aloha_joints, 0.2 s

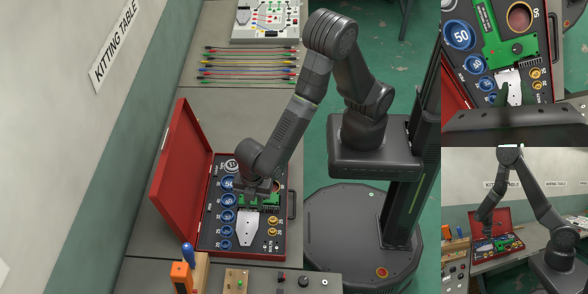R joints -50 42 93 2 43 -30, 410 328 91, 0 3 -100, -98 18 0, 26. Torso joints 435. Base. Camera 313 1118 1191, 15 -68 -72, -99 -12 -9
[-0.879, 0.737, 1.626, 0.026, 0.749, -0.532, 0.23, 0.435, 0.000, 0.000, 0.000]

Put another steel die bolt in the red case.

[-0.776, 0.704, 1.694, 0.040, 0.701, -0.645, 0.23, 0.435, 0.000, 0.000, 0.000]
